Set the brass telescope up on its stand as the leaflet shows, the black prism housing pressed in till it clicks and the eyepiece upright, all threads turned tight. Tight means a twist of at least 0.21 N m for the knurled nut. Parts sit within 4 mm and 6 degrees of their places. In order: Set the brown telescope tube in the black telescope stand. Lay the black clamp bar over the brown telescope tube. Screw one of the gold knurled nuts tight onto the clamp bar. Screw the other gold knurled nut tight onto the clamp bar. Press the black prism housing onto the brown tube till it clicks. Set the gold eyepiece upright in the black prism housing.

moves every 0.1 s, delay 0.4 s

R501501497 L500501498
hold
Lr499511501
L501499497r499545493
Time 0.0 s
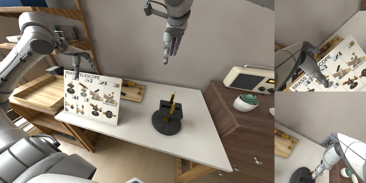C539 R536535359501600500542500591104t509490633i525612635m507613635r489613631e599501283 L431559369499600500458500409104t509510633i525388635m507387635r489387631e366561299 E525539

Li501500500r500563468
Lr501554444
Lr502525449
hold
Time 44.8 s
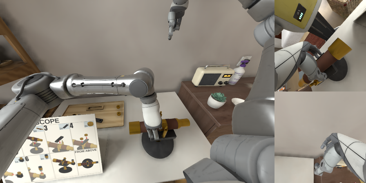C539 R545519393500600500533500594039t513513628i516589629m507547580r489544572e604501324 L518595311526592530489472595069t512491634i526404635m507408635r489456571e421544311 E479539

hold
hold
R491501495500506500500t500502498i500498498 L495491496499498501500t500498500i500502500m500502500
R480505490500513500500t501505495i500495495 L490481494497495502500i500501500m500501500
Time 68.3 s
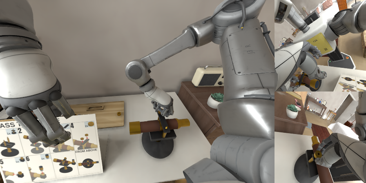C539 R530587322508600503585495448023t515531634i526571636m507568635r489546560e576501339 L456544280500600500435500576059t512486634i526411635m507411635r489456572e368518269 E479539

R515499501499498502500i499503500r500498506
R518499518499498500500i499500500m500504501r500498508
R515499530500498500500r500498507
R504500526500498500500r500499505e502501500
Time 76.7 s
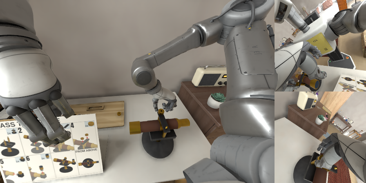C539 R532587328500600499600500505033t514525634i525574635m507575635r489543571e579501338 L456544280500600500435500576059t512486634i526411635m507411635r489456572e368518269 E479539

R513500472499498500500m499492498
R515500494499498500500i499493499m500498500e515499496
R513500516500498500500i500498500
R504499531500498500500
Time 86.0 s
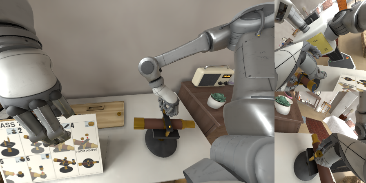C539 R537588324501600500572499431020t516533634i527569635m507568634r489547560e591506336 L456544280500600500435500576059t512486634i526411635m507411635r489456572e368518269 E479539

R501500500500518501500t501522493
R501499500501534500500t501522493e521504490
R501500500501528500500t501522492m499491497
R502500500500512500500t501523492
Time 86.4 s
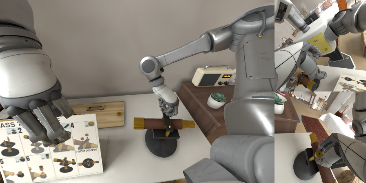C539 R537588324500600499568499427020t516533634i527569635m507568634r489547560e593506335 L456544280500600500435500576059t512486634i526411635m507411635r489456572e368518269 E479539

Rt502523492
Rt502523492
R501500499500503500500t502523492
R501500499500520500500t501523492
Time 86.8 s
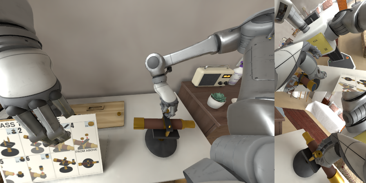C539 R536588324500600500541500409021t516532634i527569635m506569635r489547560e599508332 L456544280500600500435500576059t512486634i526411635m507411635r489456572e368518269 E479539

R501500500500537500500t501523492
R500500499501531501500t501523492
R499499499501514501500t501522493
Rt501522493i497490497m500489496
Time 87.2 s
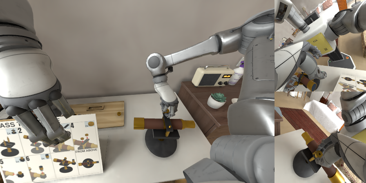C539 R537588324501600499530499405020t516533634i527569635m506568635r489547560e602508331 L456544280500600500435500576059t512486634i526411635m507411635r489456572e368518269 E479539

Rt501522492m500488495
R497500498500500500500t501518494i497492497m500490496
Rt500507498i499497499m500496499
Rt500499500i500501500m500501500
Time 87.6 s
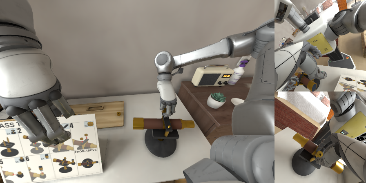C539 R537588325500600500503500400020t516533634i527567635m506570635r489547560e607510327 L456544280500600500435500576059t512486634i526411635m507411635r489456572e367518269 E479539

hold
Ri499501500m500501500
Rt500499500i499500500m500501500
R499499499t500498500i499502500m500503500
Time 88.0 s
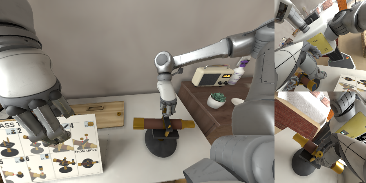C539 R537588324500600499503499400021t515532634i528568635m506570635r489547560e607510327 L456544280500600500435500576059t512486634i526411635m507411635r489456572e367518269 E479539

R499494499t499494500i499506500m500506500r500499503e498495499
R498488500t500498500i499503500m500502500r500498505
R490480503500498500500t499497500i499504500m500503500r500498505
R479477508500497500500t499495500i499505500m500505500r500499505
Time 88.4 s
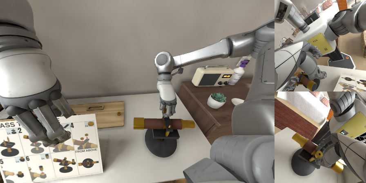C539 R537588324500600499503499400025t515530634i528570635m506571635r489547560e608510327 L456544280500600500435500576059t512486634i526411635m507411635r489456572e368518269 E479539

R466487515501496500500t499494500i499506500m500506500r500499505
R455501521501494500500m500504500r500499505
R450513523500494500500e442502532
R450522523500494500500e440507530
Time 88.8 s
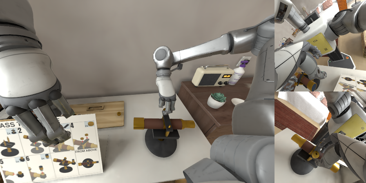C539 R532581327500600499505499400035t514526634i526576635m507577635r489544566e603507328 L456544280500600500435500576059t512486634i526411635m507411635r489456572e367518269 E479539

R452527522501494501500
R453530522501494501500
R454532522501494501500
R454535521501494501500
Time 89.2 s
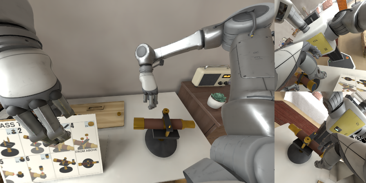C539 R513585336501600499513499401044t514521634i526581635m507581635r489543571e581507340 L456545280500600500435500576059t512486634i526411635m507411635r489456572e368518269 E479539

R456536520501494501500
R457537520501493501500
R459539520502493501500
R461541519502494501500
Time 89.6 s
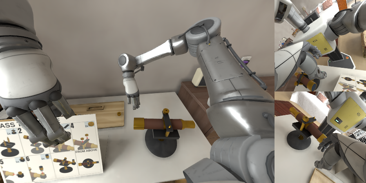C539 R493599346501600499522498402044t514521634i526581635m507581635r489543571e558517349 L456545280500600500435500576059t512486634i526411635m507411635r489456572e368517269 E479539

R467542515502495501500e452537497
R474541512501495501500
R485532507
R494521503502498500500
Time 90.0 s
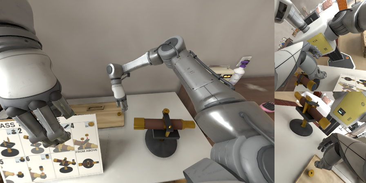C539 R477613354500600499530499405044t514521634i526581635m507581635r489543571e541528352 L456544280500600500435500576059t512486634i526411635m507411635r489456572e368517269 E479539

R500510501
hold
hold
hold
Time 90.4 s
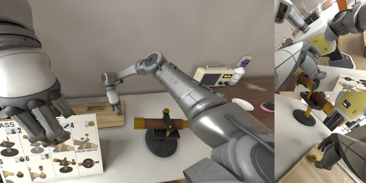C539 R467629359501600499536499407044t514521634i526581635m507581635r489543571e524543350 L456544279500600500435500576059t512486634i526411635m507411635r489456572e368517269 E479539

R501505500t500502500i500499500m500499500
R502510500500501501500
R502516499t501508499i500497500m500497499r500500499
R501517499t500501500i500499500m500499500r500500501
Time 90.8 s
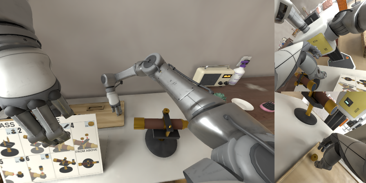C539 R467630359500600500536500407044t514521634i526581635m507581635r489543571e523544350 L456544280500600500435500576059t512486634i526411635m507411635r489456572e368517269 E479539

R501514499t500503500i500496500m500496500
R501508499t500502501i500495500m500496501r500500501
R501503499m500496500
Rt501504500i500495500m500495500
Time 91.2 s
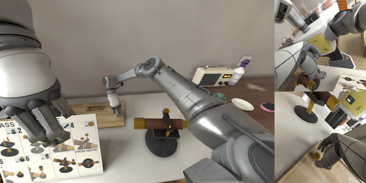C539 R467636359500600500535500406037t515526634i526578635m507579635r489543571e523548350 L456544280500600500435500576059t512486634i526411635m507411635r489456572e368517269 E479539

R501499499500499500500t501505500i500495500m500495500
Rt501505500m500495500
Rt501504500i500495500m500495500
Rt500499500i499500500m500495500
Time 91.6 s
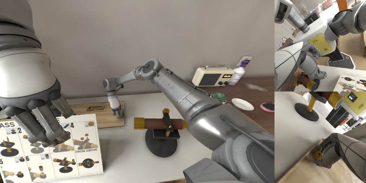C539 R467639359500600500535500406030t515528634i526573635m506574635r489543572e523550350 L456544280500600500435500576059t512486634i526411635m507411635r489456572e368517269 E479539

Rm500495500
Rt501510498i499496499m500498499r500500499
Rt502519495i499492498m500496497r500500497
R501498499t502516496i500493498m500498498
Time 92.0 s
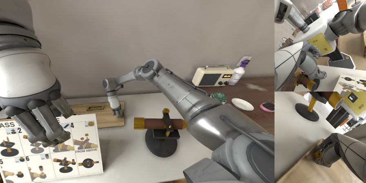C539 R467638359500600500536500407023t515530635i526570636m506569636r489543572e522550350 L456544280500600500435500576059t512486634i526411635m507411635r489456572e368517269 E479539

R501493499t501515496i499492498m500495498r500500497
R502485499t501515496i499490498m500494498r500500497
R505471496500497500500t501515495i499490497r500500497
R509459493500494500500t501516495r500500497
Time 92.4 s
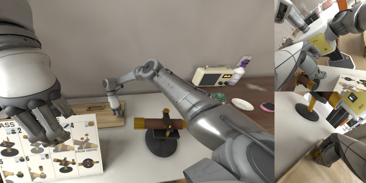C539 R467638359500600500536500407021t516533634i525570636m507568635r489543569e522550350 L456544280500600500435500576059t512486634i526411635m507411635r489456572e368517269 E479539

R516452487500491500500t502518494i498489496m500493497r500501497
R524450482500489500500t502520494i498488497m500492497r500501497e521456500
R530452477500489500500t502521493i498488496r500501497
R534456473499489500500t502521493r500501497
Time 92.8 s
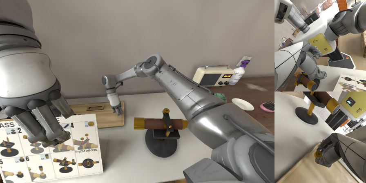C539 R469630358500600500539500408020t516533634i526570636m507568635r489543566e524545350 L456544279500600500435500576059t512486634i526411635m507411635r489456572e368517269 E479539

R538461471499488499500t502521493
R540463470499488499500t502521493r500501499
R541466468499488499500t502521493r500502499
R542468466499488499500t502521493e532471489
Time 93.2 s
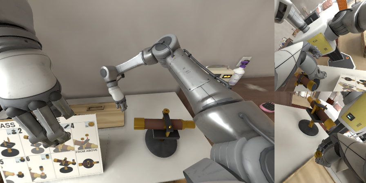C539 R479610350499600501553501415020t516533634i526570636m507567635r489545562e534527350 L456545279500600500435500576059t512486634i526411635m507411635r489456572e368518269 E479539

R543470465499488499500t502521493
R544472465499489499500t502521493
R545475465499489499500t502521493
R545478465499488499500t502521493
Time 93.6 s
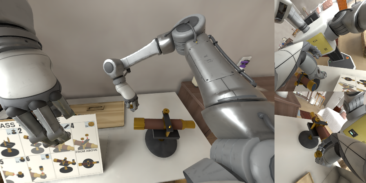C539 R497594335499600501569502427020t516533634i526570635m507567635r489547560e553508346 L456544280500600500435500576059t512486634i526411635m507411635r489456572e368518269 E479539

R546480463499488499500t503521493i498487496e534486484
R545484463499489498500t503521493e533488484
R542492465499489498500t503521493e529494488
R537501470499490499500t503521493e523500492
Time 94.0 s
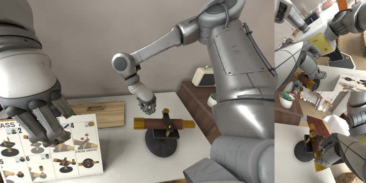C539 R516583321498600501580502440020t516533634i526570635m507567635r489547560e570500340 L456544280500600500435500576059t512486634i526411635m507411635r489456572e368518269 E479539

R525507480499493499500t503521493e513503497
R513509489499497499500e503505502
R504506496499499499500
R501501498
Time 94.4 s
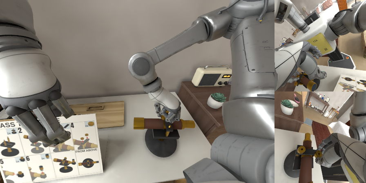C538 R533580307499600501589502454019t516533634i527570635m507567635r489547560e583496334 L456544280500600500435500576059t512486634i526411635m507411635r489456572e368518269 E479539

hold
R501499498
R501500498
R499504498500500498500
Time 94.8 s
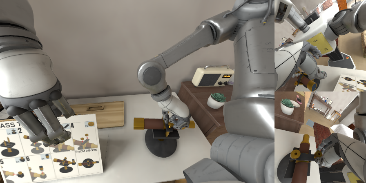C539 R537582304500600500590500457019t516533634i527570635m507567635r489547560e584497334 L456545280500600500435500576059t512486634i526411635m507411635r489456572e368518269 E479539

R498507498500500497500
R498508498
R499508498500500499500
R500506498
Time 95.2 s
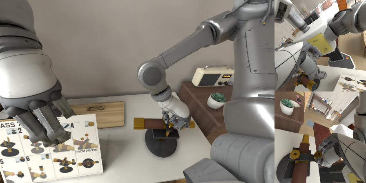C539 R537583304501600500590499457019t516533634i527570635m507567635r489547560e582498335 L456544280500600500435500576059t512486634i526411635m507411635r489456572e367518269 E479539

R501504499
hold
hold
hold
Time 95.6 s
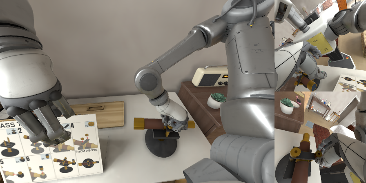C539 R536587303503600500590497457019t516533634i527570635m507567635r489547560e578499337 L456545280500600500435500576059t512486634i526411635m507411635r489456572e368518269 E479539

R500500500500525500500
R500500500501550500500t504519494i497488496m499493497e543510488
R501501501500560501500
R501501501500560501500t504518495m499494498e559514474
R501500501500561501500t504518495i498489497
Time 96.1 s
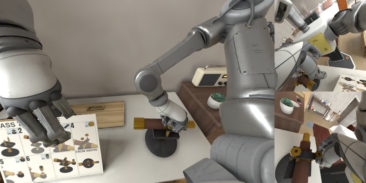C539 R536587303503600500589497454019t516533634i527570635m507567635r489547560e582501337 L456545280500600500435500576059t512486634i526411635m507411635r489456572e368518269 E479539

R501501501500556500500t503513497i499491498m500496499e558523466
R501501500500536500500t501505499i500497499m500499499
Rt500500499i500501500m500500499
Rt500499500m500501500
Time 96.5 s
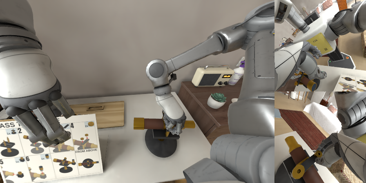C539 R536587304502600498522498402020t516533634i526570635m506567635r489547560e606506326 L456544280500600500435500576059t512486634i526411635m507411635r489456572e368518269 E479539

R499500499500500501500i500501500
R492499500502500501500t500499500i500501500m500501500
R486498500503500501500t500498500i500503500m500503500
R492498494503500500500t499497500i499504500m500504500
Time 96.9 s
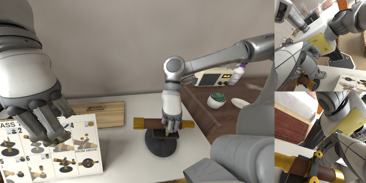C538 R536587305501600497479498402022t515531634i526571635m506568634r489547560e616510320 L456544280500600500435500576059t512486634i526411635m507411635r489456572e367518269 E479539

R506499487
R524499487t500498500i500501500m500503500r500498505
R535500493i500499500
R528500503i500498500r500498505
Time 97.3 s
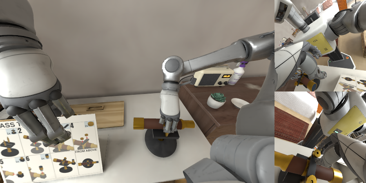C539 R533587305500600499479499402025t515530634i526573636m506569635r489547560e613509321 L456544280500600500435500576059t512486634i526411635m507411635r489456572e367518269 E479539

R510499513r500499504
R485499517r500499504
R468500514m500501501r500499504
R463500505m500497500
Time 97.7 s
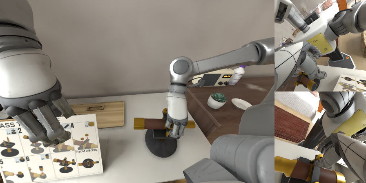C539 R542587302499600501479501402033t514526634i526575636m506574635r489545564e624514311 L456544280500600500435500576059t512486634i526411635m507411635r489456572e367518269 E479539

R470500495m500492498e472490522
R491500486i499493499m500497499r500500501e493494504
R513499481m500499500
R531499484i500500499m500501500r500500501
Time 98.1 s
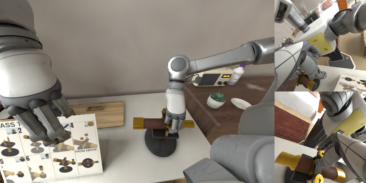C538 R536587307500600500479500402037t515527634i527580636m507579636r489544569e614511322 L456544280500600500435500576059t512486634i526411635m507411635r489456572e367518270 E479539

R537499492i500501500
R527500503i500501500
R509500514
R485499517
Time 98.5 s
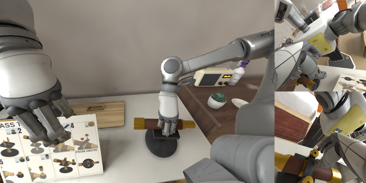C539 R534587303501600501479501402031t515527634i526574636m507574635r489544570e615509320 L456544280500600500435500576059t512486634i526411635m507411635r489456572e368518269 E479539

R468499514
R464499505e466487530
R471500495m499491499e472489521
R491500486i498493499m500497500
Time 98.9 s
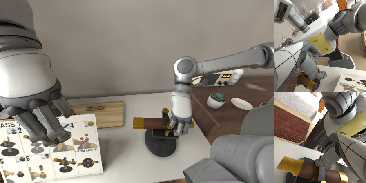C538 R542587305499600501478500402032t515527634i526575635m507575635r489544571e621513315 L456544280500600500435500576059t512486634i526411635m507411635r489456572e367518270 E479539

R513499481m500499500
R530499484i500499500m500501500
R537499492
R527500503
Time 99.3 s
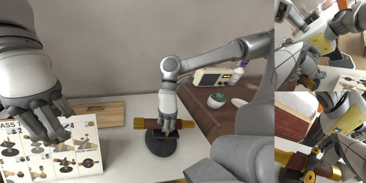C539 R531587306501600500479500402032t515527634i526576635m507574635r489544571e612509323 L456545280500600500435500576059t512486634i526411635m507411635r489456572e368518269 E479539

R510500513
R485499517
R468499514
R464500505i500501500e465487530
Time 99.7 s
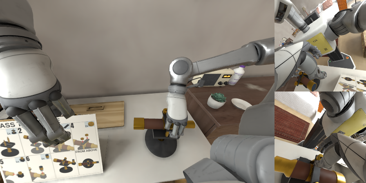C539 R542587301499600501479501402033t514526634i526574635m507575635r489544571e624514312 L456544280500600500435500576059t512486634i526411635m507411635r489456572e367518269 E479539

R470500495m499492498e472489521
R491499486i498493499e492496505
R513499481m500499500e514503488
R530499484i500499500
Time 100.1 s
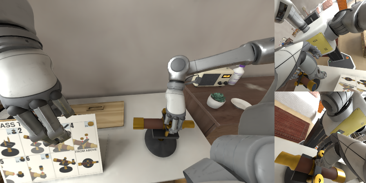C538 R536587307500600500479500402037t515527634i527580636m507579636r489544571e614510321 L456544280500600500435500576059t512486634i526411635m507411635r489456572e367518270 E479539

R537499493m500501500
R528500504
R509500513i500501500
R485500517
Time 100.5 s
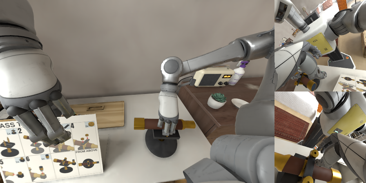C539 R534587303501600501479501402031t515527634i525574635m507574635r489544571e615509320 L456545280500600500435500576059t512486634i526411635m507411635r489456572e368518269 E479539

R468499514
R464499505
R469500497m499491499e471489523
R482500495i498493499m500497500e482492512
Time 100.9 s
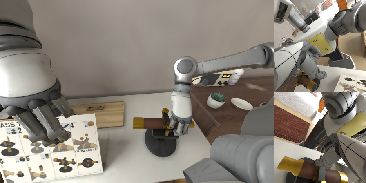C538 R543587304499600501479501402032t515527634i526574635m507575635r489544571e623514312 L456544280500600500435500576059t512486634i526411635m507411635r489456572e367518270 E479539

R494499496i500497500m500499500
Ri500499500m500501500
hold
R501499497
